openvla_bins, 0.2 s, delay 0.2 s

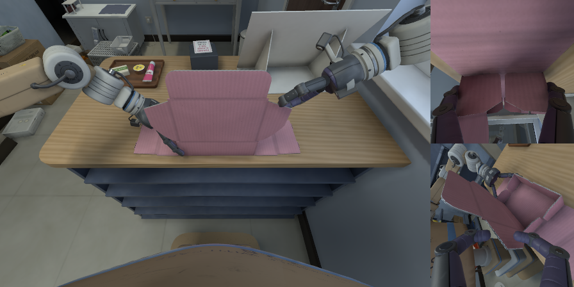R 142 -82 381, -81 40 43, 44 -8 89, 36, tips 0 -27 130, 0 26 131. L -101 -39 544, 69 41 60, -1 -82 57, 126, tips 0 83 141, 0 -80 143. Base. Head 0 54. Camera 1310, 0 -58 -82

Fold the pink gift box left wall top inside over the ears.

126 131 132 128 128 128 72 128 128 128 128 128 128 128 128 128 128 128 128 255 128 128 128 128 128 128 128 128 128 128 128
